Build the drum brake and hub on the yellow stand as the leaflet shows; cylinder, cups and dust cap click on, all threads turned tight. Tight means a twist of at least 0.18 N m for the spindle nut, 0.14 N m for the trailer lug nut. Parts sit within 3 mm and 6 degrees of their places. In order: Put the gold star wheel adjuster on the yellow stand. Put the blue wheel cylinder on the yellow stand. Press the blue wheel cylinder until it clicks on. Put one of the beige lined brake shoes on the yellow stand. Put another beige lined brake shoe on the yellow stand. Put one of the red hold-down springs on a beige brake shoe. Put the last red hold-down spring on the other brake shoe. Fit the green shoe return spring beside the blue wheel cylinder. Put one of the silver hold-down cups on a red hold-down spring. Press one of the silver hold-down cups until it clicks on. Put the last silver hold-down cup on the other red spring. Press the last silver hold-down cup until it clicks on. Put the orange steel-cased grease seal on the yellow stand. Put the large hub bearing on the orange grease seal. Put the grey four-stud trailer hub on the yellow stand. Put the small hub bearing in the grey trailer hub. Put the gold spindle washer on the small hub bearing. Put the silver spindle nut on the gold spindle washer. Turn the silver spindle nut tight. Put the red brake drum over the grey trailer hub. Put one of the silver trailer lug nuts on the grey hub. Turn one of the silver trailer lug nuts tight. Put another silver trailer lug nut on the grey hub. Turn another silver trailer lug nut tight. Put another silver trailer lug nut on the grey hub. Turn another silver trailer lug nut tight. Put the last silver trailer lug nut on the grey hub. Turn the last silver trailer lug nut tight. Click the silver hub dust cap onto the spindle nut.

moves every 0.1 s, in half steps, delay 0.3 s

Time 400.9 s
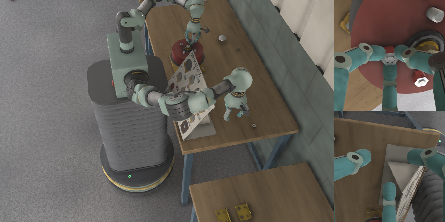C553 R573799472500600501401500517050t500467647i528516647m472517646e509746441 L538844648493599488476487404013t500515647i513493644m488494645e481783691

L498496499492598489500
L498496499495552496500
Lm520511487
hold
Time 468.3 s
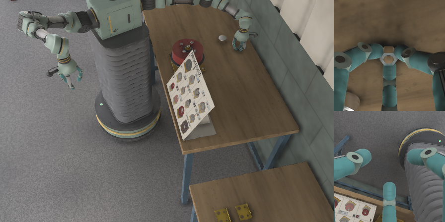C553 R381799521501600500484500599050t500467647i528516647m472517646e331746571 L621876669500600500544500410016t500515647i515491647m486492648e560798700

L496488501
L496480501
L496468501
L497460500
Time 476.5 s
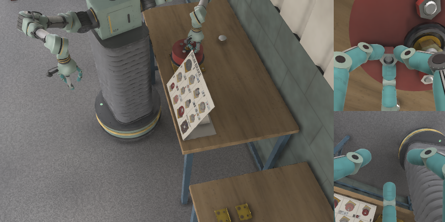C553 R381799521501600500484500599050t500467647i528516647m472517646e331746571 L542844631500600500406500533013t500514646i514493646m488493646e557774699

L499498501501550501500
hold
hold
hold
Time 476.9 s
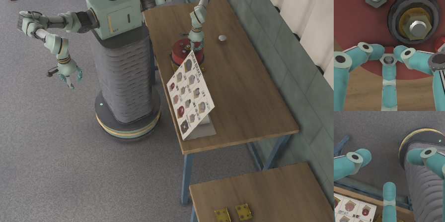C553 R381799521501600500484500599050t500467647i528516647m472517646e331746571 L542844631500600500448500586013t500514646i514493646m488493646e557775700

hold
L499498501500498500500t500492496i488507494m512506494
L499496501500492500500t500501500i499500500m501500500
L499484501500478500500t500501500i501499500m499499500
L499472501500458500500t500502500i502499500m498499500
L499472501500424500500t500502499i502499499m498499499
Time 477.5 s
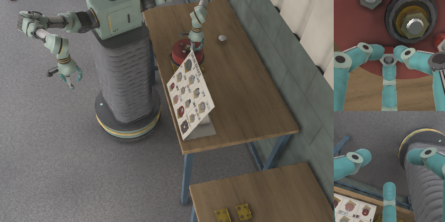C553 R381799521501600500484500599050t500467647i528516647m472517646e331746571 L542844631500600501451499587013t500514646i514493646m488493646e557774699

L499482501501392501500
L499494501501372501500t500502500i501499500m497499500
L500498500504362501500t500502501m498499500
L501498501504360501500i501499501m498499500e503506494
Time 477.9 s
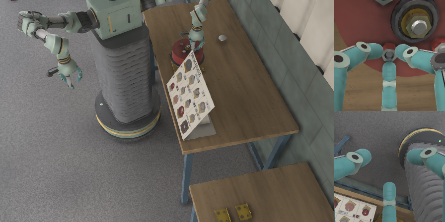C553 R381799521501600500484500599050t500467647i528516647m472517646e331746571 L542840631500600501427499569019t500517646i516491646m485491646e557774699

L501498501504360501500
L499498501506360500500
L499498501506360500500t500501500
L499498501507360499500
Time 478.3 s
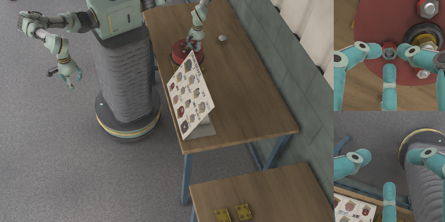C553 R381799521501600500484500599050t500467647i528516647m472517646e331746571 L542840631498600502400498505023t500519646i517490646m483491646e558776699

L500498503507360499500
L500498503510360499500e501504493
L499498501510360499500
L499498501510360499500
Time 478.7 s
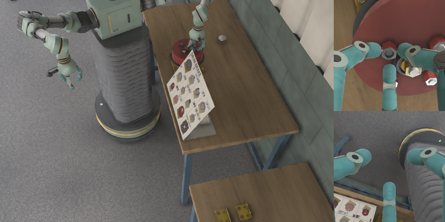C553 R381799521501600500484500599050t500467647i528516647m472517646e331746571 L542840631496600503429499430024t500520646i518490647m482490646e558777699

L499498501510360496500
L501498501511360497500
L500498503513360496500
L500498500513360496500
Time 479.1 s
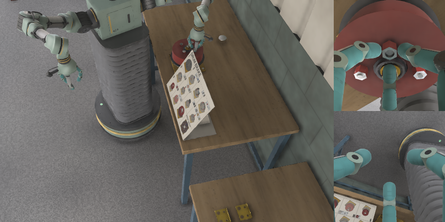C553 R381799521501600500484500599050t500467647i528516647m472517646e331746571 L542840631493600504515505401024t500520646i518490647m482490646e559779698

L499498501513360496500e501504490
L499498501514360494500
L499496501514360494500
L499498501516360496500
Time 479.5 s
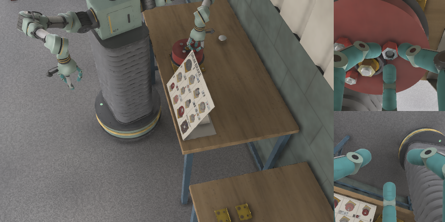C553 R381799521501600500484500599050t500467647i528516647m472517646e331746571 L542840631492600505577510436024t500520646i518490647m482490646e559781698

L499498501517362494500
L500498503517362494500
L500500503516366493500
L499510501513392493500
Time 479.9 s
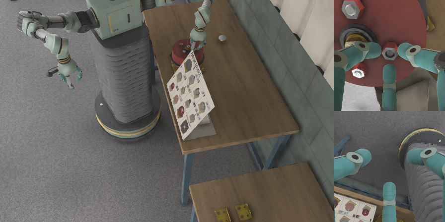C553 R381799521501600500484500599050t500467647i528516647m472517646e331746571 L542840631490599507596508525024t500520646i518490647m482490646e559783697

L499520501510426496500
L499518501506462497500
L500510500501484499500
L499502501
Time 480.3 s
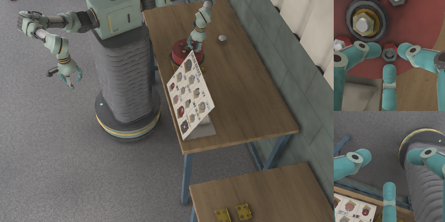C553 R381799521501600500484500599050t500467647i528516647m472517646e331746571 L542841631488599507560501580024t500520646i518490647m482490646e559785697

hold
hold
L499498501500502500500t500496500i496502500m503502500
L499498501500504500500m504502500
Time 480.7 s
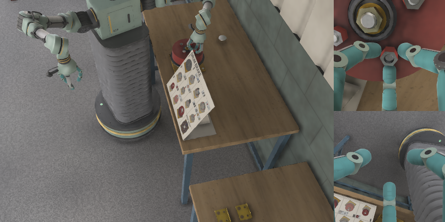C553 R381799521501600500484500599050t500467647i528516647m472517646e331746571 L542843631488599508546498589024t500520646i518490647m482490646e560787696

L499498501499508501500t500496500i495502500
L500496503497516503500t500496500i495503500m504502500e499490496
L500496503493554504500t500501500i500500499m504502500
L500498503487598507500t500497498i495503497m504502498
L499498501485630510500t500490495i486509491m512507492
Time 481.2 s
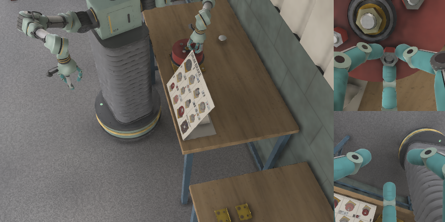C553 R381799521501600500484500599050t500467647i528516647m472517646e331746571 L542843631488599508547498588018t500517646i515492647m485492646e560787696

L499498501483642511500t500484492i479514486m519510487
L499498501482646510500t500484492i478515486m521510487
L499496501482646510500t500484492i478515485m522510486
L499496501482646510500e499484499
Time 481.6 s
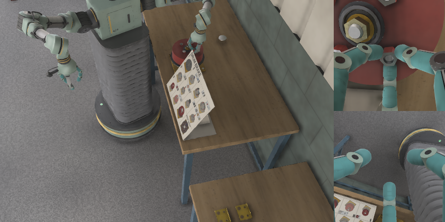C553 R381799521501600500484500599050t500467647i528516647m472517646e331746571 L542843631488599508587507548014t500515646i513491646m487494646e559785696

L499496501483646511500
L499496501483646511500t500487494i482514488m519509488
L499496501483646511500
L499496501482646513500m520508488
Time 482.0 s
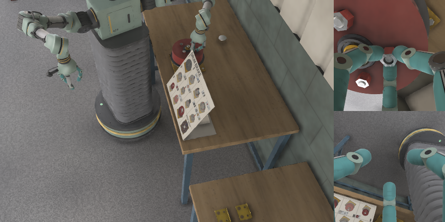C553 R381799521501600500484500599050t500467647i528516647m472517646e331746571 L542844631488599508596513474013t500514645i512491646m487493646e559783696

L500498503482646513500t500490495i485512491m517506491
L500498503482646513500e497484494
L500498503483646511500t500489495i485513490m518507490
L499498501483646511500t500487493i484513489m520508488
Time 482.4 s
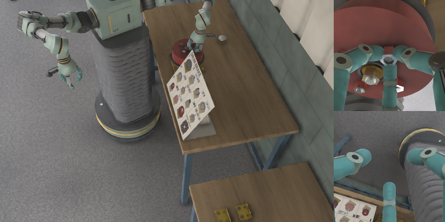C553 R381799521501600500484500599050t500467647i528516647m472517646e331746571 L542843631489599508541512410013t500514646i512491646m487493646e559781696

L499498501483646511500t500486493i482514488m522509487
L499498501482646513500t500484491i480515486m524510484
L499498501482646513500
L499498501482646513500i481514487
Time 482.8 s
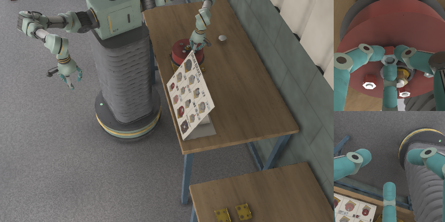C553 R381799521501600500484500599050t500467647i528516647m472517646e331746571 L542843631489599508457502410014t500515646i512492646m486493646e559779696

L499498501483646511500t500483491m523509485
L499498501483646511500e497484492
L499496501483646511500
L499496501483646511500
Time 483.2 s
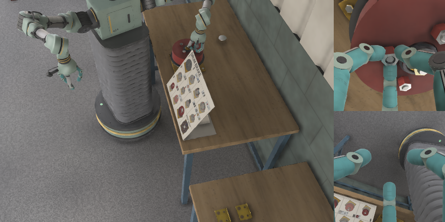C553 R381799521501600500484500599050t500467647i528516647m472517646e331746571 L542844631489599508402490485013t500515646i512493645m487494646e558778696

L497496503483640511500t500482490m522508487
L497496503489600509500
hold
Lt500485492i481511489m517507490
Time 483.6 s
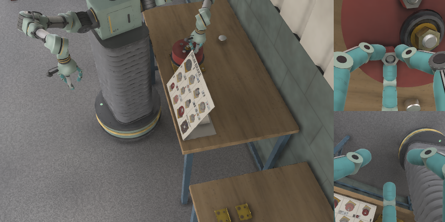C553 R381799521501600500484500599050t500467647i528516647m472517646e331746571 L542844631489599507426487566013t500516646i513494646m488494645e558776696

Lt500487494i485508492m513506493
hold
Lt500486492i482510489m516507491
Lt500493496i491505495m508504496
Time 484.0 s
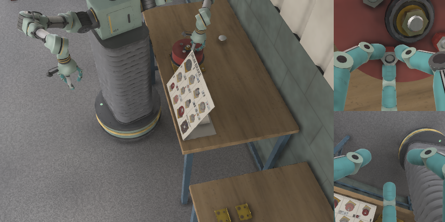C553 R381799521501600500484500599050t500467647i528516647m472517646e331746571 L542844631489599507452488587013t500516646i514494646m489493645e558775696

L499498501500496500500t500501500i500501500m500501500
L499490501503486500500t500502500i501500500m499500500
L499478501504470499500t500503500i502499500m498499500
L499474501507442496500i502499500m498499500
L499480501510408493500t500502500
L499490501514382491500i502499500
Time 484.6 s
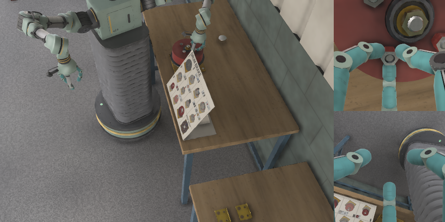C553 R381799521501600500484500599050t500467647i528516647m472517646e331746571 L542843631488599507450488586017t500517647i515493647m487492646e558775696

L499496501515368490500i501498499m498499500
L500498503517364489500i501498500m498499501e501504493
L500498503517362489500
L499498501517362489500
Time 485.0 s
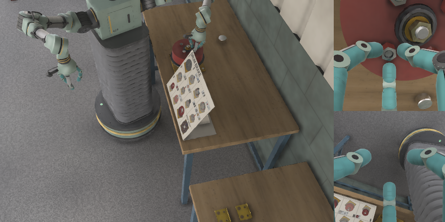C553 R381799521501600500484500599050t500467647i528516647m472517646e331746571 L542840631488599507416486553021t500520646i517492647m485491646e558775696

L499498501515362490500m499500500
L499498501515362490500
L500498503515362490500e501506499
L500498503517364489500
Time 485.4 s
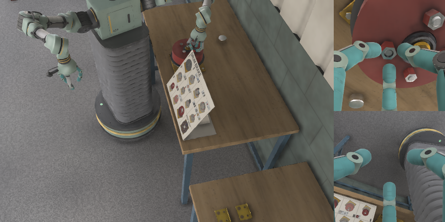C553 R381799521501600500484500599050t500467647i528516647m472517646e331746571 L542840631488599508407492465024t500520646i518490647m483490646e558777696

L499496501517364489500
L499496501517362489500
L499498501517362489500
L499498501515362490500
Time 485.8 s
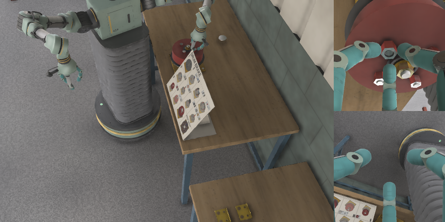C553 R381799521501600500484500599050t500467647i528516647m472517646e331746571 L542840631488599508453501412024t500520646i518490647m483490646e558778697

L499498501515362490500e501508496
L500498503517362489500
L499498501517362489500
L499498501517364489500
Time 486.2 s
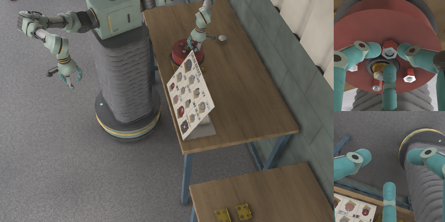C553 R381799521501600500484500599050t500467647i528516647m472517646e331746571 L542840631488599508542512410024t500520646i518490647m483490646e559780697

L497498503515362490500
L499498501515362490500e501508496
L499498501517362489500
L499498501517364489500
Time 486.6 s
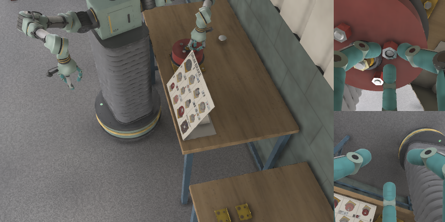C553 R381799521501600500484500599050t500467647i528516647m472517646e331746571 L542840631488599508591514461024t500520646i518490647m483490646e559782696

L499498501517364489500
L499504501514380491500
L500516503510410493500
L499520504506444497500
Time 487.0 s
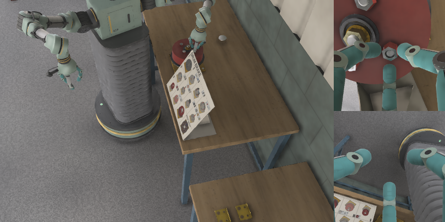C553 R381799521501600500484500599050t500467647i528516647m472517646e331746571 L542840631488599508591507541024t500520646i518490647m483490646e559783696

L499514504
hold
L499500501500498500500
hold
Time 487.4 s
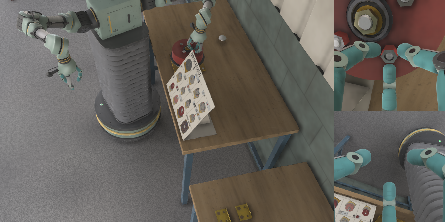C553 R381799521501600500484500599050t500467647i528516647m472517646e331746571 L542843631488599508553500585024t500520646i518490647m483490646e560786696

hold
L499498501500502500500t500496500i496502500m503502500
L499498501500504500500t500495500i495502500m504502500
L499498501500508500500t500495500i495503500m504502500
L499498501497516500500i495503500m504502500
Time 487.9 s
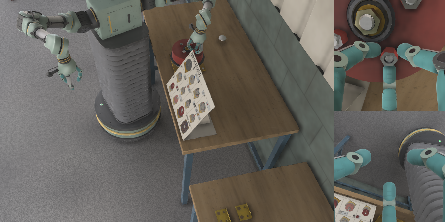C553 R381799521501600500484500599050t500467647i528516647m472517646e331746571 L542844631488599508550499587024t500520646i518490647m483490646e560787696

L499498501493554504500t500497499i495503498m504502499e499486496
L499498501487598507500t500490495i487507492m512507493
L499498501485628510500t500483491i480512486m520511487
L499498501483640511500t500482490i478514484m522512485
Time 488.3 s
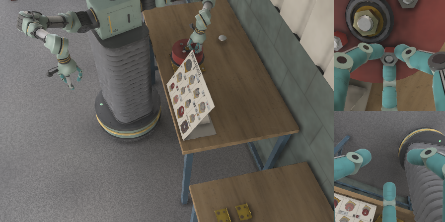C553 R381799521501600500484500599050t500467647i528516647m472517646e331746571 L542843631488599508555500583016t500516647i514492648m486492647e560786696

L499496501483644511500m522511486
L499496501482646510500i479514485
L499496501482646510500
L499496501483646511500m522511485
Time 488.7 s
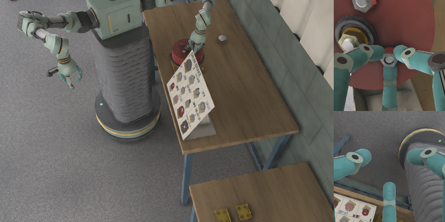C553 R381799521501600500484500599050t500467647i528516647m472517646e331746571 L542844631488599508596510525013t500514646i512492646m486493646e559784696

L499496501483644511500e499486496
L499496501483644511500
L499496501482644513500
L499496501482646513500i481515486m523511485
